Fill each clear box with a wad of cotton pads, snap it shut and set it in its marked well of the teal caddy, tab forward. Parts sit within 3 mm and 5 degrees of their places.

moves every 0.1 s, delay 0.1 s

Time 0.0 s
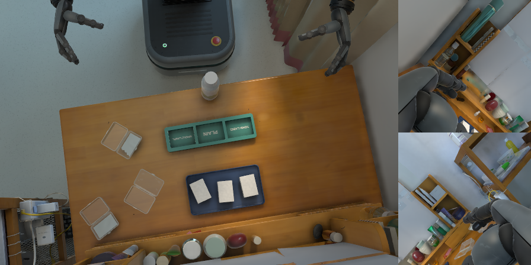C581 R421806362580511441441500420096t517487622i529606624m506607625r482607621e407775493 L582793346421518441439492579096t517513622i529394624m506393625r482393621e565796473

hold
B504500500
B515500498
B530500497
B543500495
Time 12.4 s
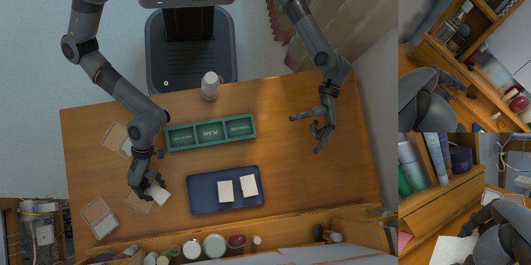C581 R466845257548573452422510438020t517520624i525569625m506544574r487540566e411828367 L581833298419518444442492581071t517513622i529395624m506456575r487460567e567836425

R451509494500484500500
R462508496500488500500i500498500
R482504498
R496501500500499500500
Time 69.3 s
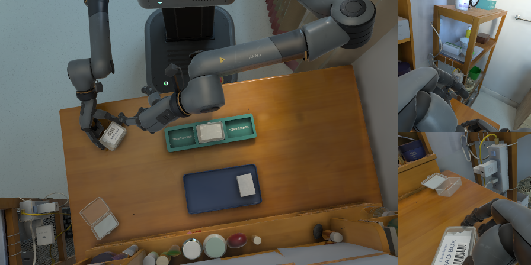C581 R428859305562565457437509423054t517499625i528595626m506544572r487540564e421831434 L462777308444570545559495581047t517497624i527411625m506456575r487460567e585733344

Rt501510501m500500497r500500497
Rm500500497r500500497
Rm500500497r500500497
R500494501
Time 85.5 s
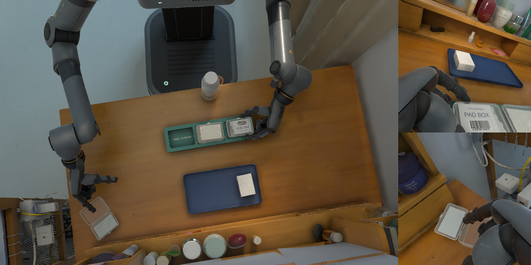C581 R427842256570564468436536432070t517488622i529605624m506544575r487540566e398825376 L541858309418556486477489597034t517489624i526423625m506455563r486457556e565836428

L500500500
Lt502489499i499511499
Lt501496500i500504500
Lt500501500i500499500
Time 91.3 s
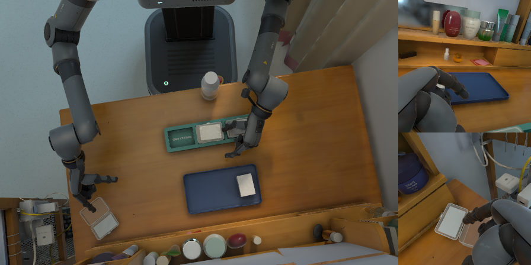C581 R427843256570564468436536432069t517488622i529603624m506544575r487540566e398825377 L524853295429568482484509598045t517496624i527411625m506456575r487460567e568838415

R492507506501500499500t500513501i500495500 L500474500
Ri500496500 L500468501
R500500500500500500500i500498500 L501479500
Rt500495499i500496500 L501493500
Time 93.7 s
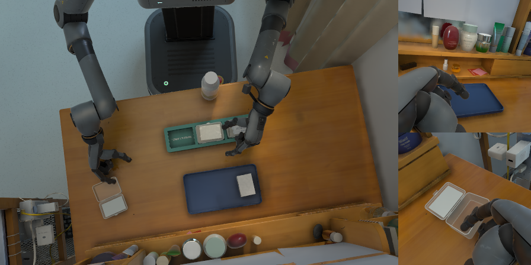C581 R437857276570564468436537433047t517503623i527589625m506544575r487540567e403832397 L524841295429568482483509598046t517496624i527411625m506456575r487460567e569838413

R511500518
R506500511
R502500503
hold
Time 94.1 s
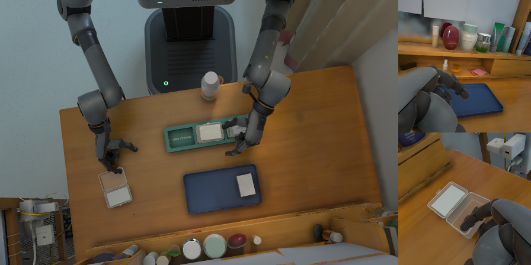C581 R442857283570564468436537433047t517503623i527589625m506544575r487540567e405833403 L524841295429568482483509598046t517496624i527411625m506456575r487460567e569838413

hold
R500485500t499498500i500502500e494497497
R502470500t499497500i500503500e492496492
R514469497498496500500t500497500
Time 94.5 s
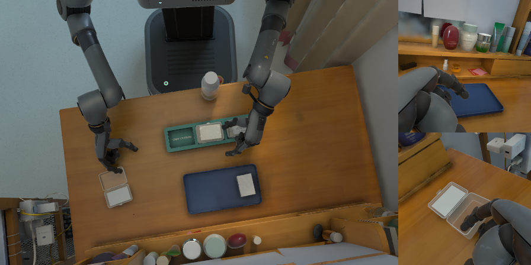C581 R442854283570563468436537432048t517503623i527590625m506544575r487540567e404832403 L524841295429568482483509598046t517496624i527411625m506456575r487460567e569838413

R530477492497491501500t500499500
R542485488496488501500
R549492486496487501500
R552496486495486501500
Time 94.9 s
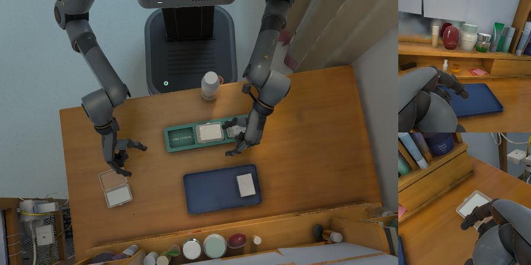C581 R453844280573563473444533424051t517500623i528592625m506544575r487540567e404832394 L524841295429568482483509598046t517496624i527411625m506456575r487460567e569838413

R552499486495486501500
R551501487495486501500e512499469
R552502486495486501500
R552502486495486501500
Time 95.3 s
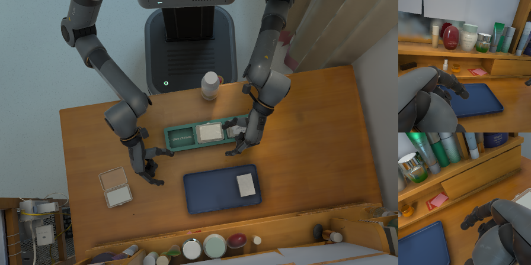C581 R474843274576563484458528413051t517500623i528592625m506544575r487540567e409832380 L524841295429568482483509598046t517496624i527411625m506456575r487460567e569838413

R553502486495485500500
R552503486495485501500
R552505486495486501500
R552506486495486501500
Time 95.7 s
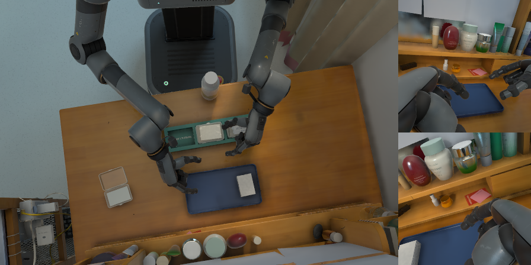C581 R496844268577563496479521404051t517500623i528592625m506544575r487540567e418830366 L524841295429568482483509598046t517496624i527411625m506456575r487460567e569838413

R552508487495486501500
R552509487495486501500
R548510487495488500500
R529506492497493500500
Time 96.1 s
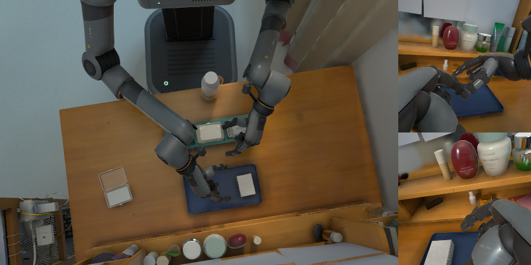C581 R522848261575565510503513401051t517500623i528592625m506544575r487540567e430825352 L524841295429568482483509598046t517496624i527411625m506456575r487460567e569838413

R510502497
Re499497498
hold
R499500500
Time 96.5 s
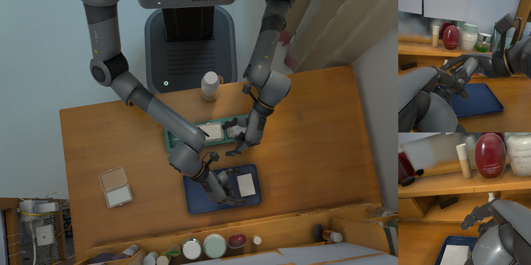C581 R530849259574566513509510401051t517500623i528592625m506544575r487540567e435821348 L524841295429568482483509598046t517496624i527411625m506456575r487460567e569838413

R501502500
R508509502
R514518504e506498497
R512522504e504498497
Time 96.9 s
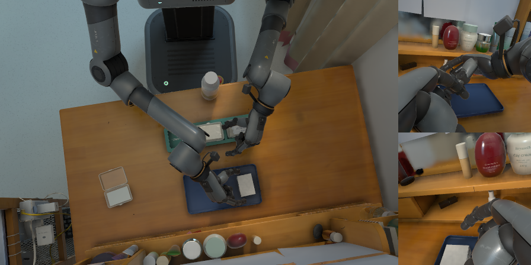C581 R531851259574566513509510401051t517500623i528592625m506544575r487540567e436821348 L524841295429568482483509598046t517496624i527411625m506456575r487460567e569838413

R506521501
R503517501
R500512500
R500506501
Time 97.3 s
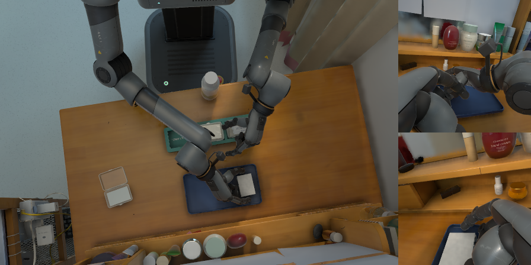C581 R534860260574566513509510401051t517500623i528592625m506544575r487540567e438821347 L524841295429568482483509598046t517496624i527411625m506456575r487460567e569838413

hold
hold
hold
Rt500506500i499495500
hold
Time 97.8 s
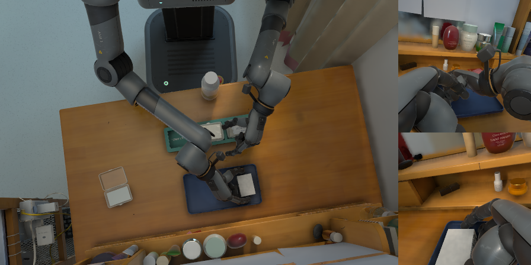C581 R534861260574566513508510401051t517501623i528592625m506544575r487540567e439821348 L524841295429568482483509598046t517496624i527411625m506456575r487460567e569838413

Rt500506500i499495500
Rt500501500i500499500
Rt500502500i500498500m500500499r500500499
Rm500500498r500500498
hold
Rt500502500i500499500
Ri500499500m500500499r500500499
hold
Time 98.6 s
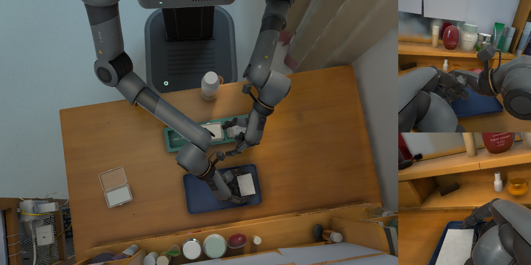C581 R534861260574566513508510401040t517508623i527585625m506544572r487540565e439821348 L524841295429568482483509598046t517496624i527411625m506456575r487460567e569838413

Ri500499500
Rt500501500
R500498500i500498500
R500489500t500501500
R499478500
R494469501500502500500t500502500
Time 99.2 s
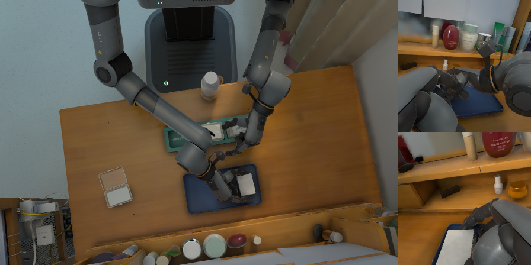C581 R534858260574566513508510401039t517509623i527584625m506544572r487540564e438821347 L524841295429568482483509598046t517496624i527411625m506456575r487460567e569838413

R487467502500505500500i500499500
R473476504500510500500
R460488507500515500500
R453494508500518500500e477519531
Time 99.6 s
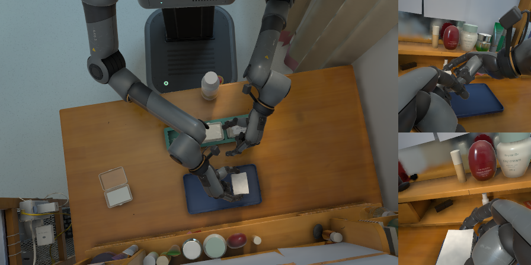C581 R526846261575566504497510401037t517510623i527583625m506544572r487540564e433823350 L524841295429568482483509598046t517496624i527411625m506456575r487460567e569838413

R453496508500519499500e480517531
R453497508500518499500m500500501
R453499507501518500500r500500501
R453500508501519500500
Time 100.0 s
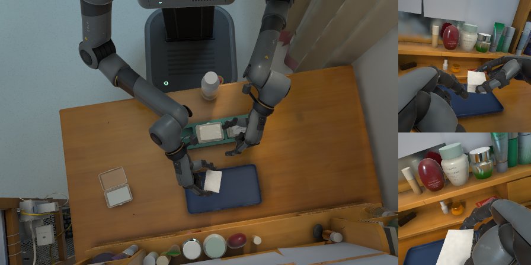C581 R505844265574565483470510405037t517510623i527583625m506544573r487540564e424831364 L524841295429568482483509598046t517496624i527411625m506456575r487460567e569838413

R454501508500519500500
R454502508500518500500e493508529
R454502507500518500500m500500501e493506527
R454502507500518500500e496506526
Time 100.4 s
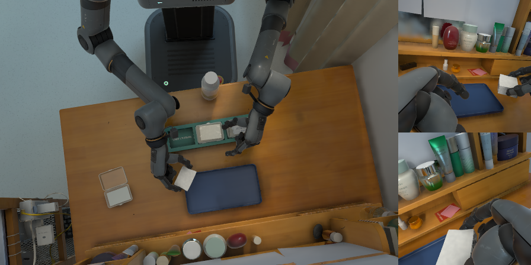C581 R485844268566566464445510417037t517510623i527583625m506544573r487540565e421836378 L524841295429568482483509598046t517496624i527411625m506456575r487460567e569838413

R454502507500519500500e498505525
R454502507500519500500
R454503507501519500500
R455504507501518500500
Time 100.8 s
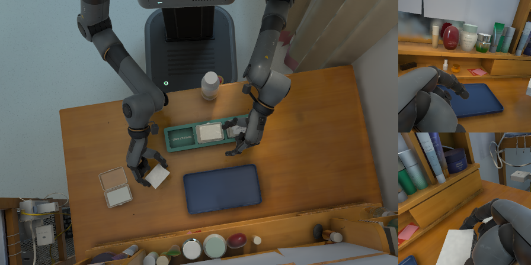C581 R464845271554565447424510436037t517510623i527583625m506544574r487540565e420838389 L524841295429568482483509598046t517496624i527411625m506456575r487460567e569838413

R455505507500518500500e500502517
R455506507500519500500e500501515
R455507507500519500500e502501513
R455508507500519501500e504501510
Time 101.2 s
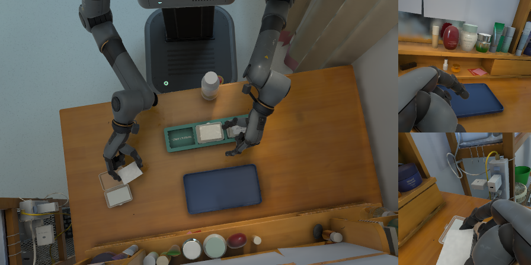C581 R444846274537565434409510459037t517510623i527583625m506544574r487540565e420839396 L524841295429568482483509598046t517496624i527411625m506456575r487460567e569838413

R458507506500517501500e504501507
R474505503500511500500e503501504
R491502501
hold
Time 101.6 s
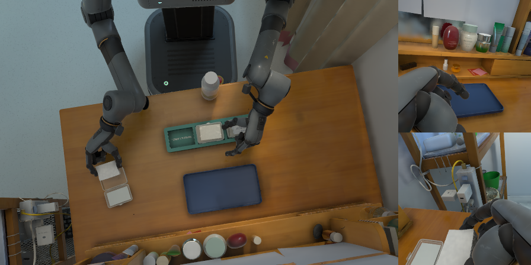C581 R429849276523565428403510478037t517510623i527583625m506544574r487540565e422839400 L524841295429568482483509598046t517496624i527411625m506456575r487460567e569838413

hold
hold
hold
R504505492
R507511486
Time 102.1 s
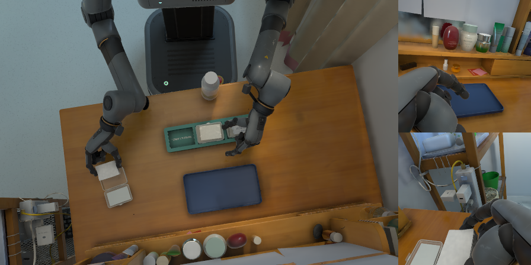C581 R429849276523565428403510478037t517510623i527583625m506544574r487540565e422839400 L524841295429568482483509598046t517496624i527411625m506456575r487460567e569838413

R506514487500499500500
R504514490
R502512494
R501510498
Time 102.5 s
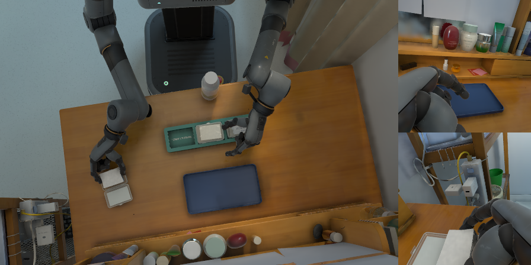C581 R431854271524566428403510477037t517510623i527583625m506544574r487540565e423840396 L524841295429568482483509598046t517496624i527411625m506456575r487460567e569838413

R501505499
hold
hold
hold
